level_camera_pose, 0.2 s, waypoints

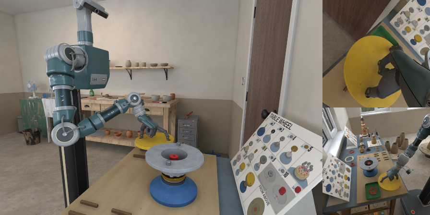R -61 306 798, -12 99 1, 98 13 -16, 70, tips 18 9 125, 21 42 64, 3 145 99, -9 38 59, -21 37 55. Base. Camera 400, 0 17 99, 100 -1 0
R485576449488599501598513484070t500500500i500500500m500500500r500500500l500500500 B500500500

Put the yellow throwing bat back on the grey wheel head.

R485566448485599498599515497055t500524497m501485510
